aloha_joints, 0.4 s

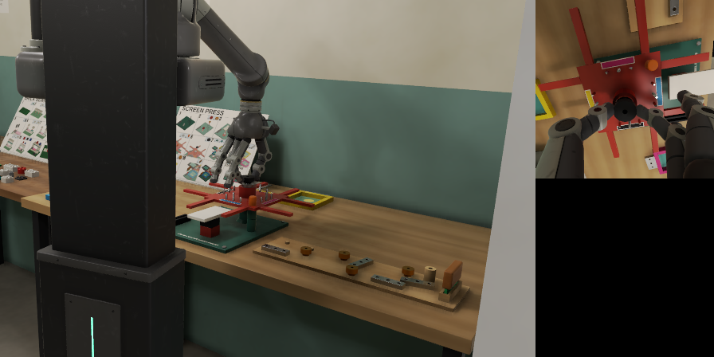R joints -43 66 -51 120 71 54 127, 494 -23 945, 0 0 -100, -88 47 0, 32, tips 0 -29 176, 30 95 177, 0 27 178, -30 94 176. Torso joints 974. Base. Camera -848 -532 1267, 92 31 -22, 33 -94 5
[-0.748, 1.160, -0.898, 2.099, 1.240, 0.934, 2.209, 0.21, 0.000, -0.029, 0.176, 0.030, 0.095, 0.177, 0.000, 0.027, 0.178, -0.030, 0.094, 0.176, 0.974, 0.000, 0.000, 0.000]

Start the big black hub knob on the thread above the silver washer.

[-0.781, 1.206, -0.941, 2.094, 1.255, 0.999, 2.634, 0.26, 0.000, -0.033, 0.176, 0.030, 0.094, 0.177, 0.000, 0.031, 0.178, -0.030, 0.094, 0.176, 0.974, 0.000, 0.000, 0.000]
